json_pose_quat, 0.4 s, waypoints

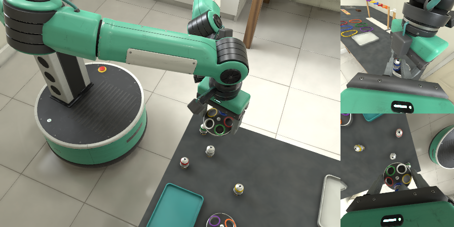R 774 -216 908, 0 4 -100, -100 9 0, 80. L 772 -188 942, 65 -65 -40, -71 -71 0, 20. Camera 912 -669 1548, -32 51 -80, 85 52 0
{"right": {"position": [0.774, -0.216, 0.908], "rotation": [0.015, -0.675, 0.738, 0.013], "gripper": 0.080}, "left": {"position": [0.772, -0.188, 0.942], "rotation": [0.208, 0.774, -0.320, 0.505], "gripper": 0.020}}

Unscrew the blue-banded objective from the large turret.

{"right": {"position": [0.774, -0.216, 0.909], "rotation": [0.017, -0.675, 0.737, 0.013], "gripper": 0.070}, "left": {"position": [0.771, -0.189, 0.944], "rotation": [0.208, 0.774, -0.321, 0.505], "gripper": 0.014}}
